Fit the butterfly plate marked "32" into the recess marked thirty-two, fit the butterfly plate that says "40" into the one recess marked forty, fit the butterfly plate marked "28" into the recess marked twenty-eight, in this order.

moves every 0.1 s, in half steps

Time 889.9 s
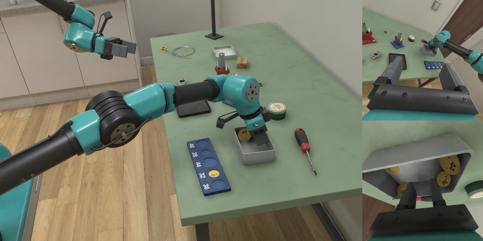C534 R547675469530595503491500600028 L447613530595522478484474405080

R498492489 L576534468507520497460
R499496484 L591544461507524497460
R500500482500498500500 L599548457507526495460
R502500482 L601550455509526496460
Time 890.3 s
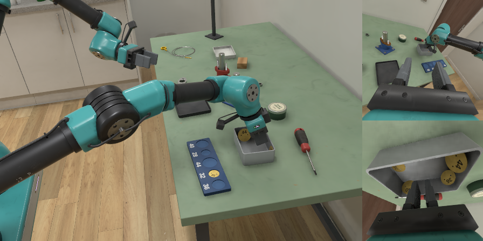C534 R547674466531595503490500600014 L467623522590521462466479408044

R502500482 L603550455509526496460
R502498482 L603550455509526498461
R502500482 L600550457509524498500
R502500482500498500500 L600550457511524498500
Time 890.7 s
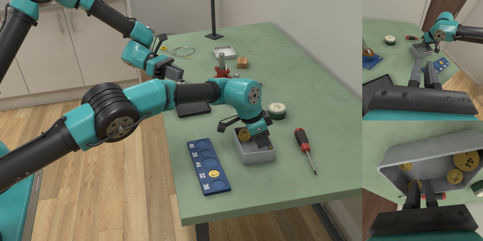C534 R548675462531595503490500599014 L490634513582523447449486415008

R500500482 L600550457511524498500
R502500482 L600550457510524500500
R503502484 L602550457512524500500
R503502486 L602550457513522498500
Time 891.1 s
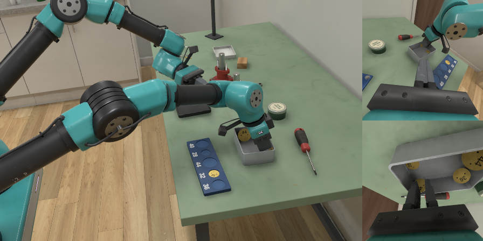C534 R548675459531595503489500599014 L512644504570528435434494426000

R502502488 L600552457513520498500
L592552457512518500500
L586550456510516500500
L569546459508510500500
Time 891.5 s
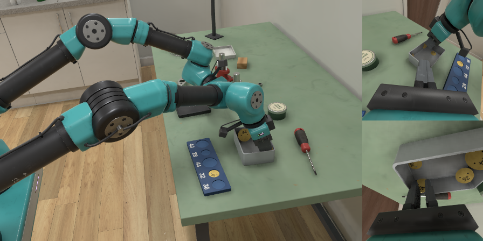C534 R549675457531595503489500599014 L532655494561533428424499435000

L555544460
L537534467502500500500
L523526476
L511510488
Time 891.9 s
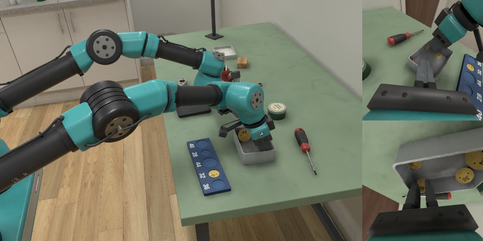C534 R549675457531595503489500599014 L539662488560535428423500436000

hold
L500500502
hold
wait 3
L505504493
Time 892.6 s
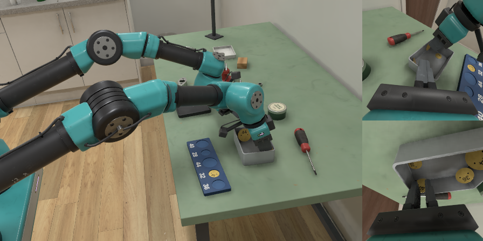C534 R549675457531595503489500599014 L539662488560534428423500436000

L513508488
L513510484
L511508488
L507508493
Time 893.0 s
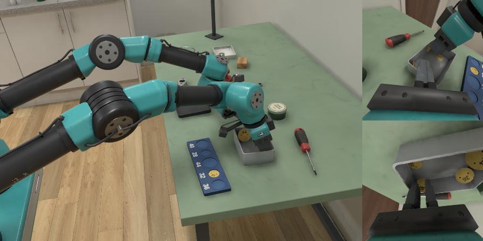C534 R549675457531595503489500599014 L542664485560535428423500436000

L502508498
L500506500
hold
L500504500
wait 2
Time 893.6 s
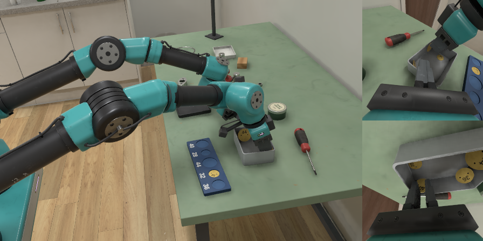C534 R549675457531595503489500599014 L542665485560534428423500436000

L500508500
L500510500
L500512500
L500516500
L498518498
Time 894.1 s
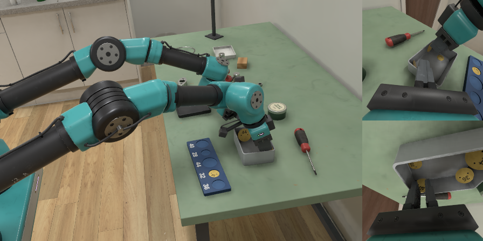C534 R548675457531595503489500599014 L542665485561534428423500436000

L498520498
hold
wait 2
R502502498
R504504499
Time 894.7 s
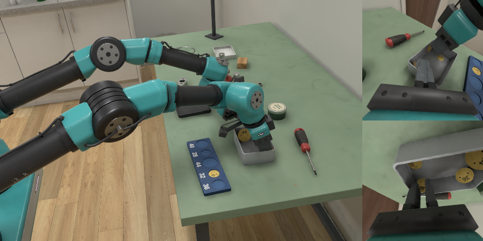C534 R549675457531595503489500599014 L542665485561533428423501436000

R504504501
R504502501
R504502501
hold
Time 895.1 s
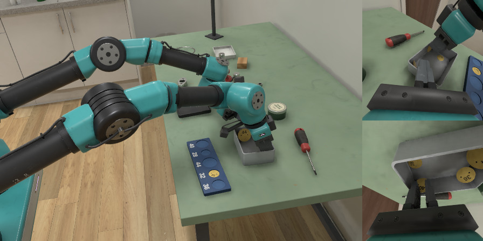C534 R549675457531595503489500599014 L542665485561533428423501436000

hold
hold
R502502500
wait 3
R502502500
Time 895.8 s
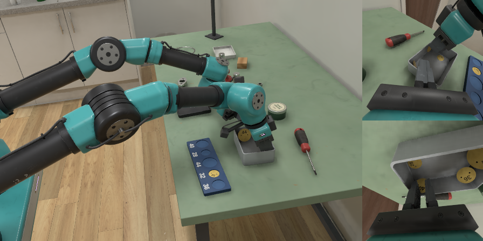C534 R550675457531595503489500599014 L542665485561533428423501436000

hold
hold
hold
R502502500
hold
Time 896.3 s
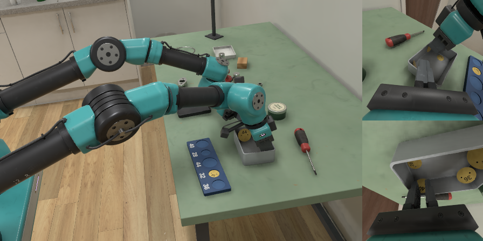C534 R550676458531595503489500599014 L542665485561533428423501436000

R504502503
R503502505
R500504508
R500504510
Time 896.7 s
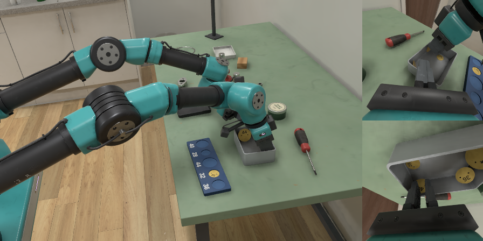C534 R550676459531595503489500599014 L542665485561533428423501436000

R500504512
R500504512
R499504514
R499504514
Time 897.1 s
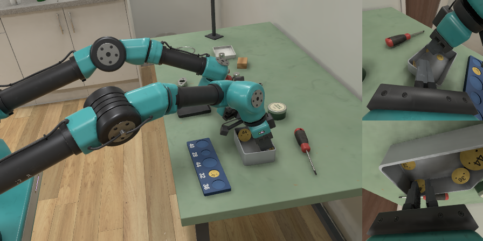C534 R550676461531595503489500599014 L542665485561533428423501436000

R499504514
R499504514
R499504514
R500504512
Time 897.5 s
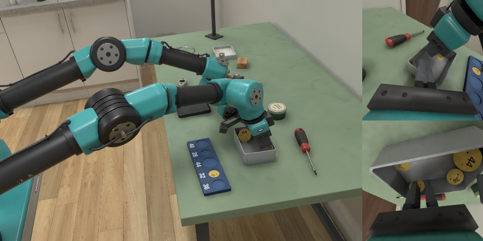C534 R549676464531595503489500599014 L542665485561533428423501436000

R500504510
R500504510
hold
hold
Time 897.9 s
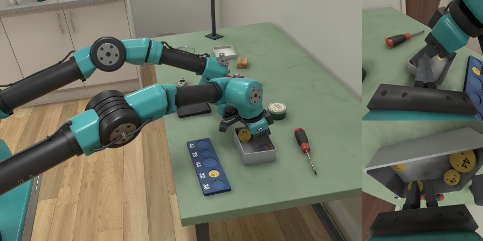C534 R549676465531595503489500599014 L542665485561533428423501436000

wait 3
R500500500
hold
R500496500
R500494500
R498494498
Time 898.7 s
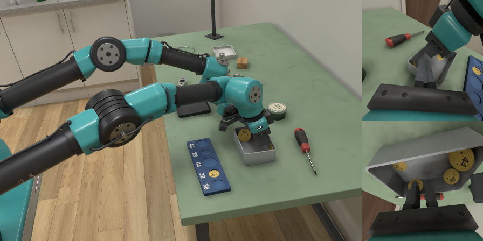C534 R549675465531595503489500599014 L542665485561533428423501436000

R497498495498500500531
R500498490496502499500
R501502486496504499500
R503504484494504501500
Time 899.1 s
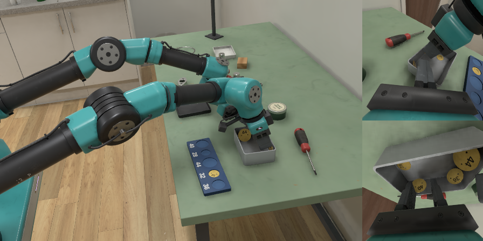C534 R549675463531595500491503600040 L542665485561533428423501436000

R503504484494504501500
R502504490
hold
hold
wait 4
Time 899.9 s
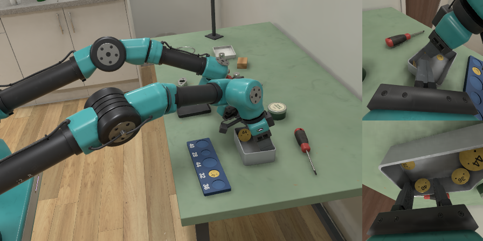C534 R549675461531595498492505600045 L542665485561533428423501436000

R498504502500498500500
R493510503500496500500
R495514505500496500500
R497516505500496500500
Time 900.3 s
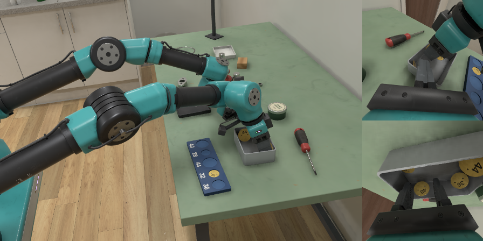C534 R548677462531595498490505599045 L542665485561533428423501436000

R499516504500496500500
R502514500
R504510501
R504504501
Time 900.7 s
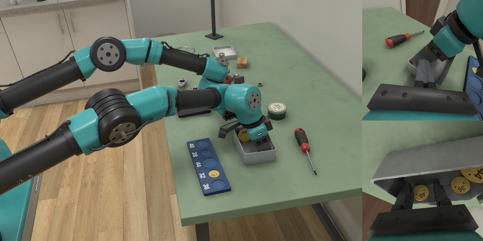C534 R548680462531595499488505599045 L542665485561533428423501436000

R504502501
hold
hold
hold
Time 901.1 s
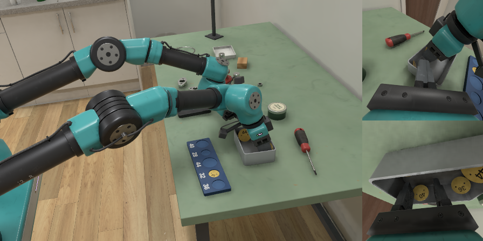C534 R549680462531595499488505599045 L542665485561533428423501436000

R502500500
hold
R500500500498500500500
R498498498
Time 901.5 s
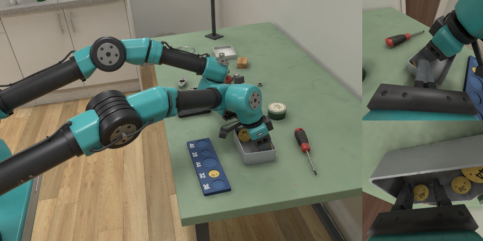C534 R549680462531595498488506599045 L542665485561533428423501436000

R499496494496500499500
R502494490496502499500
hold
hold
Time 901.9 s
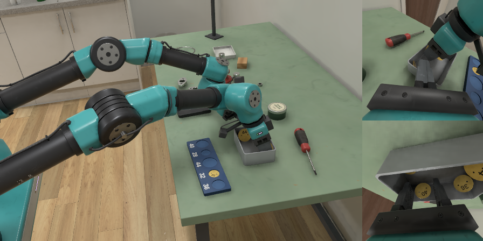C534 R549679461532595496489508599045 L542665485561533428423501436000

hold
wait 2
R504504501
R504508499
R504510499
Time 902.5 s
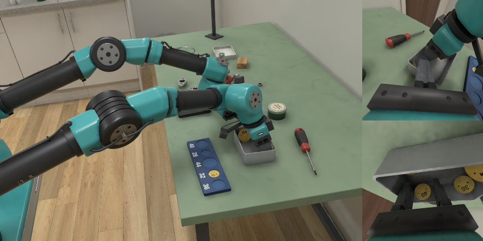C534 R549680461532595496489508599045 L542665485561533428423501436000

R504508501
R502510500
R502508500
hold
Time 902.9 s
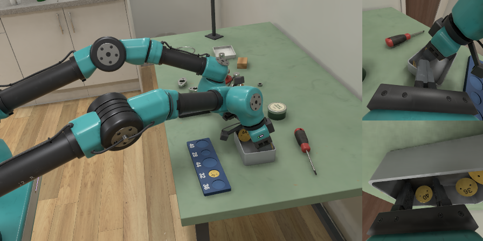C534 R550681461532595496489508599045 L542665485561533428423501436000

R502502500502500500500
hold
R502500500500500500500
hold
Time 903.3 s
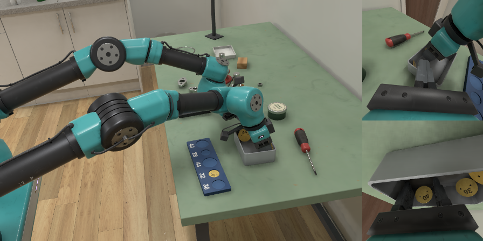C534 R550681461531595497489507599045 L542665485561533428423501436000

hold
R502502500500500500497
hold
hold
